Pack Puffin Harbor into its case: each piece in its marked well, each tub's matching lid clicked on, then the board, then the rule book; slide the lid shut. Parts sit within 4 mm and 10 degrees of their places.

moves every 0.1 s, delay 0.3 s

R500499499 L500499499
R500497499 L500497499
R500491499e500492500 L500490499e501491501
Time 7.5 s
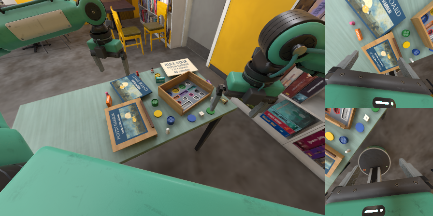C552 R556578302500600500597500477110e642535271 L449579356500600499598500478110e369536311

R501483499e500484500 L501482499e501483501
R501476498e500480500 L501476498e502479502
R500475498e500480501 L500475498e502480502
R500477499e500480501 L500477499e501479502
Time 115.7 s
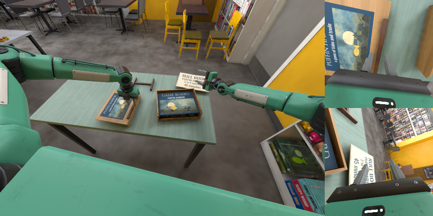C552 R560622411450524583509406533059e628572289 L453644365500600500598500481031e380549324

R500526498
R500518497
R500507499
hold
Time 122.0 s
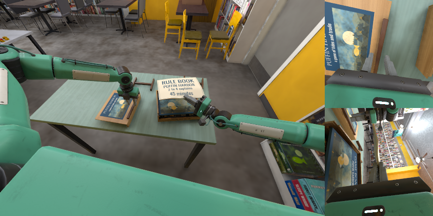C552 R530616356425495566501400493004e642582271 L453644366500600500598500481031e380549324

hold
hold
hold
R501499500
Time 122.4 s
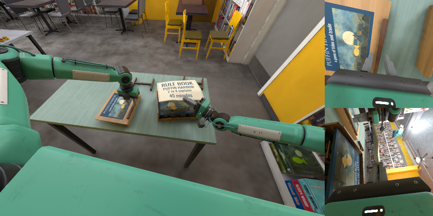C552 R530618356425495566501400493004e641584271 L453644366500600500598500481031e380549324

hold
hold
hold
R500507499499500499500 L500505499
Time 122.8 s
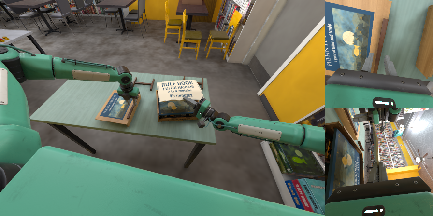C552 R530618356425495566501400493004e641583271 L453644366500600500598500481031e380549324

R500516498497501499500 L500510499
R499524498494501500500e495507504 L500513499
R499527498493501500500e494506505 L500512499
R500527498494500499500 L500508499
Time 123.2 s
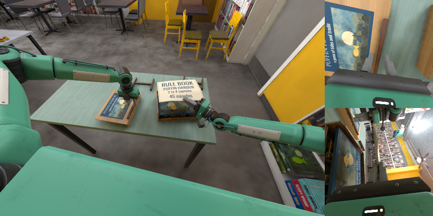C552 R530621356425496566500400495004e641584271 L453646366500600500598500481031e380550324

R501525497495500499500 L500504498500500500469
R501522497496500500500
R500518498497500500500
R500516498497500500500
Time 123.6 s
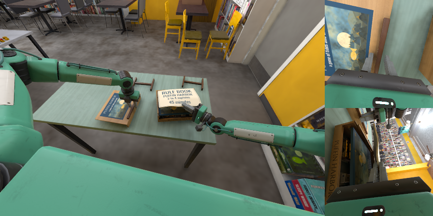C552 R530633355425503566499400504004e639587272 L453651366500600499598500481029e381552325

R500513498497500500500
R500507498
R500502499
hold
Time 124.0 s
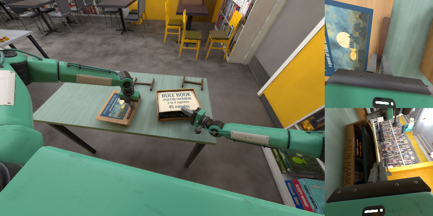C552 R530641355425507566500400509004e638590272 L453651365500600499598500481013e381552325

hold
R502499499
R503499499
hold
hold
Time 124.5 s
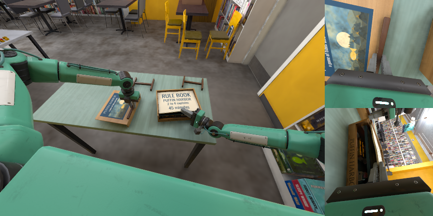C552 R530642355425507566499401510004e637591273 L453651365500600499598500481013e381552325

hold
R499499498
R498499498
hold
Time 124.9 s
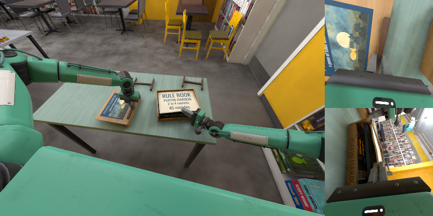C552 R531643355425507566499401510004e637591273 L453651365500600499598500481013e381552325

hold
hold
R500499499500500500510 L500492499
R500499499500500500508 L500484499
L500470499
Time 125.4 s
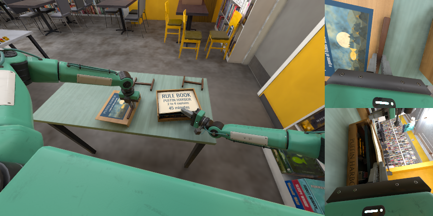C552 R530643355425507566499401510004e637591273 L453651365500600499598500481013e381552325

R500499497 L502456498e496482495
R501499494 L506448495e498477495
R502499490e502499498 L511449490501501501500e500479497
R502499485e504499495 L517460484501506501500e504484500
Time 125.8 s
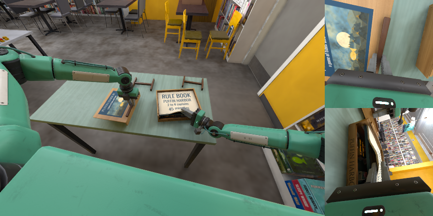C552 R530642355425508566499401510012e638591272 L453642365501600499598499481013e379550323

R501498482e505500492 L522472480500512501500e510488504
R501499480e506502491 L528485476500516501500e515492510
R502496482e506500491 L533494473501518500500e519494513
R503490488e506496493 L536500468501519500500e524496516
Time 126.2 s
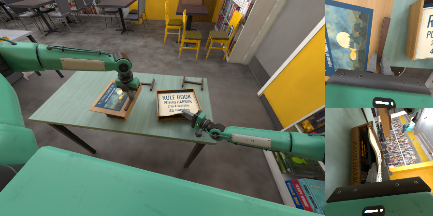C552 R531642350425508566499401511012e639591271 L459624360501600500597499475013e378542321

R506483495500501500500e507492494 L538502466501518501500e529497519
R520476499500506500500e514488485 L539503466501518501500e534497520
R537471500500510500533e521483474 L540503465501518500500e537497520
R550472499501512500500e523480467 L540503464501518500500e539498519
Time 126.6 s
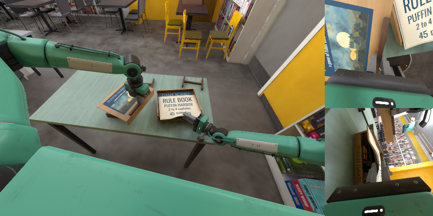C552 R532640344426508566499401511012e642590266 L473622348501600500586499449013e385539325

R556475499501513500500e522480463 L540503465501518501500e543499519
R558479500500513500500e520481462 L539503466502518501500e545500518
R558480500500514500500e517481463 L538502466502519500500e547501515
R559480500500514500500e514482463 L538503465501519500500e549501513
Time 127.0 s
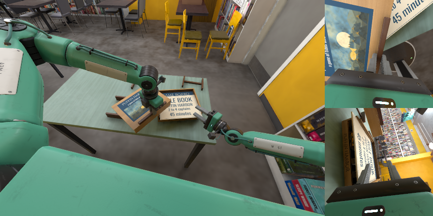C552 R549629344437508577501401510045e650583255 L490625333502600500569499427013e400538334

R558482499500513500500e511484464 L538503466501518500500e552502510
R556488499501514500500e508488469 L538503467501517500500e551503508
R551495500501514500500e505492477 L537503467502517500500e553504505
R532505500500509500500 L535507468502518500500e553506502
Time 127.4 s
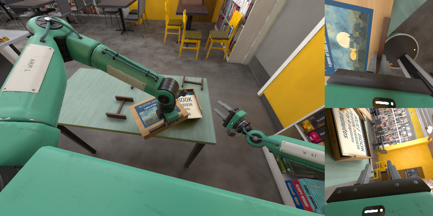C552 R575620344454508588503401510045e658574238 L508627318502600501545500411013e420539340

R513512500 L533512470501517499500e550509499
R502509499 L526518476501513499500
R499502499 L517521484502508500500
L507518492501504500500
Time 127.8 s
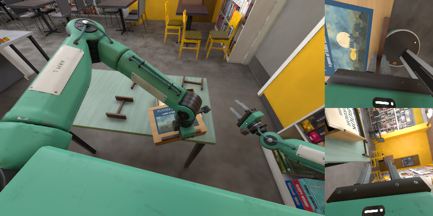C552 R593620345468507595505401509045e660570227 L524630304502600501519501402013e443541343

L501513497
L499506499
hold
L499498500
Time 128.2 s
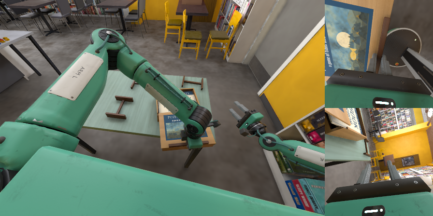C552 R594622344468507595505401509045e659571227 L530639298503600500508500400013e456547342

L499498500502500500500
hold
hold
hold
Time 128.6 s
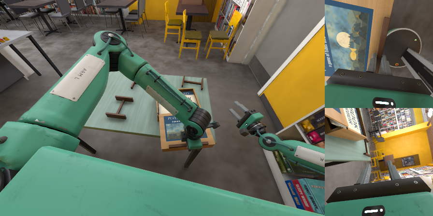C552 R594622344468507595505401509045e660571227 L531641298503600501508500400013e457549342

L499498499502500500500
hold
R498498499
L498497500
hold
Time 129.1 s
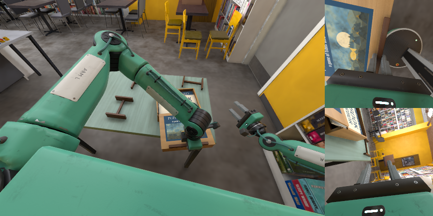C552 R594622344468507595505401509045e660571227 L531641298503600502508501400013e457548342

R498499500
hold
R494501498500500500460 L497495498
R486504495499498500460 L494490495
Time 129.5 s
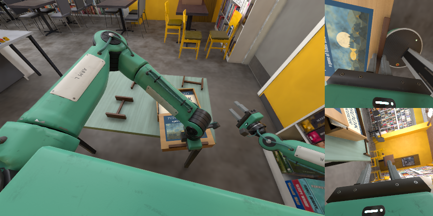C552 R594621344468507595505401509045e660571227 L531641298503600502508501400013e457548342

R471509491499496500460 L483488494
R455515487498493500476 L467489496
R443520485497491500500e492515528 L454492499e460490503
R439521484497491499500e489517533 L447495502e452491501
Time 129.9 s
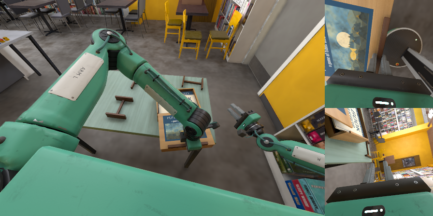C552 R589623343467508594504401510013e659572229 L529638297503600502508502400013e456547342

R438522483498491499500e486520534 L444498503e447493498
R439523483498490500500e483523535 L444498503e444494495
R438523483497490500500e480525537 L446497503e444493492
R438522485497491500500e476526538 L449498502e444494488
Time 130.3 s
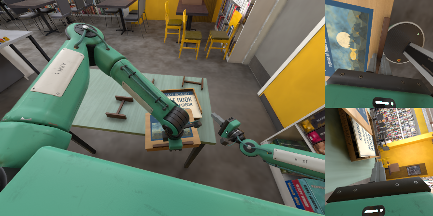C552 R565632337455512589502401514000e656578239 L509636297504600502508502400013e440544343

R444519493498491500500e474523537 L459498502e454496487
R454515506498492499500e475516535 L472498501e468497490
R468509515498494499500e479509529 L485498501e483498494
R484504518499497500500e487502520 L495498500e494498498
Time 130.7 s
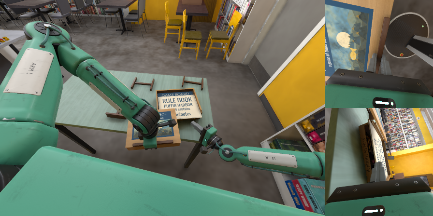C552 R539643331443515581500402519000e648590255 L487636298504600502508501400013e415542340

R495501516 Le500498500
R499499513
R499498512
R498499512
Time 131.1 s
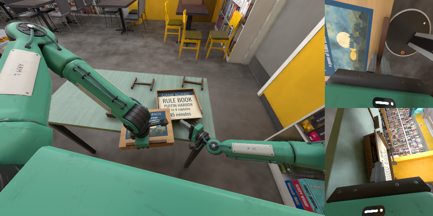C552 R527647338437517576499402520000e639594267 L481636298503600502508501400013e406541336

R498499511
R499499511
R499499511
R498499510
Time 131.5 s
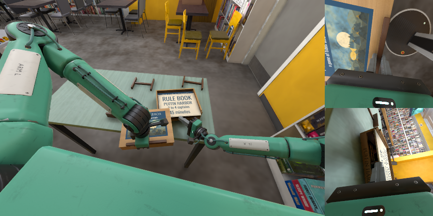C552 R526647344437517576499402520000e637594271 L481636299503600502508501400013e406541337

R498499507
hold
hold
hold
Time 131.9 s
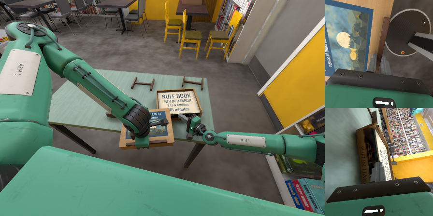C552 R526647349437517576499402520000e636594273 L481636299503600502508501400013e406541337

hold
hold
R501499498
hold
R501499499
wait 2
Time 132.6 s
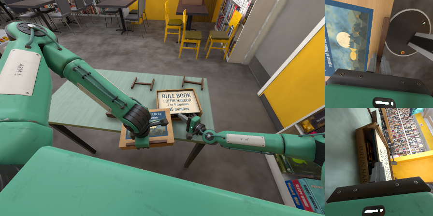C552 R526647349437517576499402520000e636594273 L481636298503600502508501400013e406541337

R503498491
R509497485500500500540e509495491 L501498499
R525494486500500500540e518490481 L507498498
R542490491500500500540e526486469 L517498498
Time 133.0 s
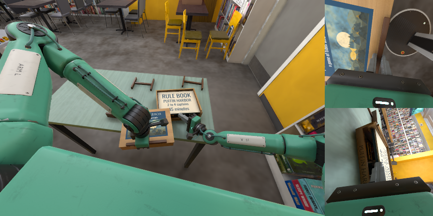C552 R526647348437517576499402520000e636594272 L481636298503600502508501400013e406541337

R554488495500500500522e529483461 L532498498
R558487499e527481460 L545498497
R559487501e523480462 L553499497
R558487501e519477467 L556499497
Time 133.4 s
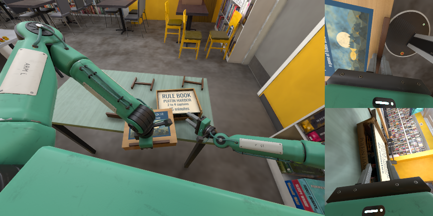C552 R540644344438517576498402521045e644590264 L487636298503600502508501400013e411541338

R555487500e515474474 L557499496
R550489500e511474481 L554499497
R535491500 L545501499
R521493500 L535503501
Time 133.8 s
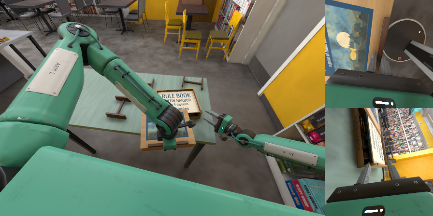C552 R566638344438517576498402521045e654581247 L510637297502600501508501400013e435543343

R509497500 L522506503
L512507504
L504504503
L500500501
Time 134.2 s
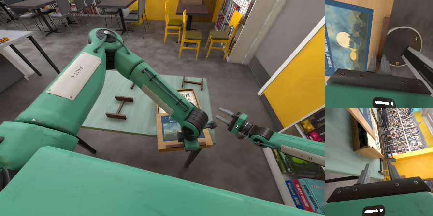C552 R580636344438517576499402521045e657572240 L528639297503600502508501400013e454547343

hold
hold
hold
L498498500
R497498499
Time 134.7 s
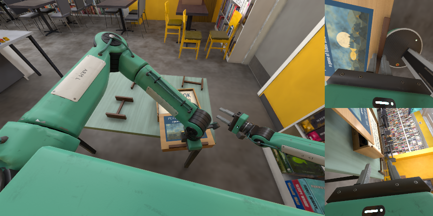C552 R580636344437517576499402521045e657572240 L531641298503600502508501400013e457549342

L498498500
L498498500
hold
hold
L498499500
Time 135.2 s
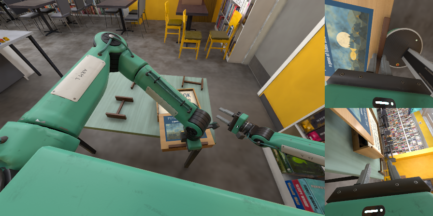C552 R580636344437517576499402521045e657572239 L530641298503600502508501400013e457549342

L498501501
L498501501500500499500
L498501501
L496500501501500500500
L494499500501500501500
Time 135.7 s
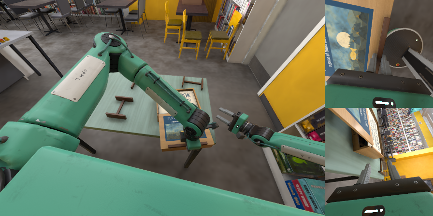C552 R580636344437517576499402521045e657572240 L530642298503600501508501400013e456550342

L495499499e501499499
L498500499500499502500e502499500
L499500500500499503500e504499500
L499501500500499502500e503501500
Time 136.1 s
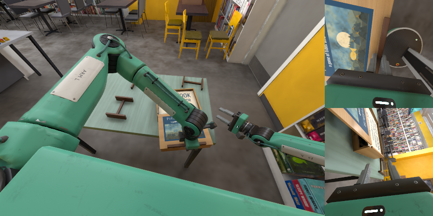C552 R580636344437517576499402521045e657572239 L529643299503600500507500400013e455551343

L498500501e501500500
L498499502500499500500e499499500
L499498507e495500501
L499498511e494500501
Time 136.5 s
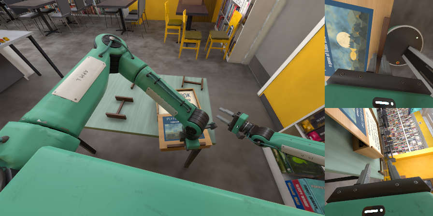C552 R580636344437517576499402521045e657572240 L529644299500600500507500400013e456551343

L499498508e495500501
R499499500 L499498503e499500500
Le500500500
hold
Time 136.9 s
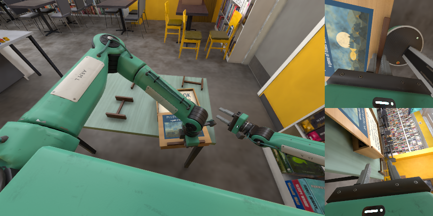C552 R580636344437517576499402521045e657572240 L529644302500600499508499400013e455551343

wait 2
L499498499
L500498498
hold
L499498499
hold
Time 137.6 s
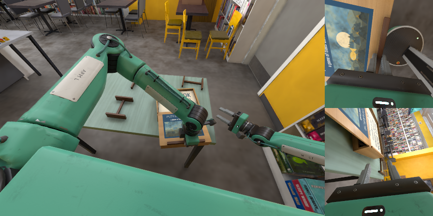C552 R580635344437517576499402521045e657572239 L529644302500600499508499400013e454550343

hold
L498498508
L498498518e492498501
L497498527e489496501
L496498534502500500500e488497501
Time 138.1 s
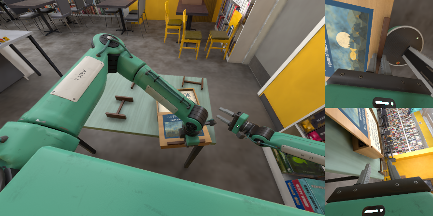C552 R580635344437517576499402521045e657572239 L529644302500600499508499400013e455551343

L496498539e486498501
L496498542e486499501
L495498543e486500501
L495497543502499500500e488503501
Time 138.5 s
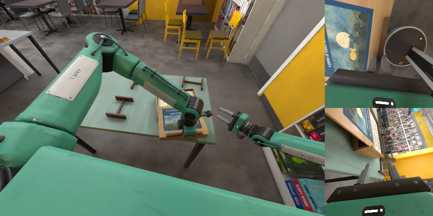C552 R580636344437517576499402521045e657572240 L528644315500600499507499400013e449550343

L495498542e493503500
Re499500503 L496498539e495502500
L496498530e498501500
L497499519e500501500
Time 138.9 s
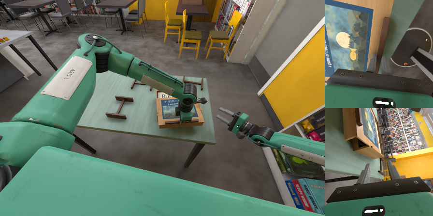C552 R580635344437517576499402521045e657572239 L527644334500600499508499400013e443551344

L498498512502500500500e500501500
L498498510e501501500
L499498505e501500500
Le502500500
